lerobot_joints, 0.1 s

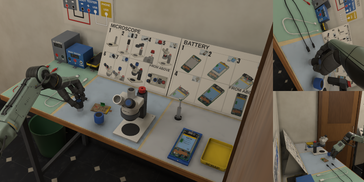R joints -23 -8 115 -19 -65 -15, 523 107 74, 24 -41 -88, 86 50 0, 28, tips 20 32 148, 31 79 150, 8 79 150, -13 49 72. Torso joints 779. Base. Camera -84 -715 863, 63 50 -59, 63 -77 1
{"j1.pos": -23.0, "j2.pos": -8.3, "j3.pos": 115.1, "j4.pos": -19.0, "j5.pos": -65.5, "j6.pos": -15.4, "grip.pos": 24, "thumb_x.pos": 19.8, "thumb_y.pos": 32.0, "thumb_z.pos": 148.3, "index_x.pos": 30.9, "index_y.pos": 79.3, "index_z.pos": 149.9, "middle_x.pos": 8.1, "middle_y.pos": 78.9, "middle_z.pos": 149.8, "ring_x.pos": -13.5, "ring_y.pos": 49.0, "ring_z.pos": 72.1, "t1.pos": 779.0, "forward.pos": 0.0, "left.pos": 0.0, "turn_left.pos": 0.0}

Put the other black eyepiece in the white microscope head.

{"j1.pos": -18.6, "j2.pos": -8.5, "j3.pos": 120.7, "j4.pos": -14.2, "j5.pos": -66.8, "j6.pos": -24.1, "grip.pos": 12, "thumb_x.pos": 23.3, "thumb_y.pos": 67.6, "thumb_z.pos": 135.0, "index_x.pos": 28.1, "index_y.pos": 60.4, "index_z.pos": 143.9, "middle_x.pos": 7.3, "middle_y.pos": 60.4, "middle_z.pos": 142.4, "ring_x.pos": -13.5, "ring_y.pos": 49.6, "ring_z.pos": 70.5, "t1.pos": 779.1, "forward.pos": -0.1, "left.pos": 0.0, "turn_left.pos": 0.0}
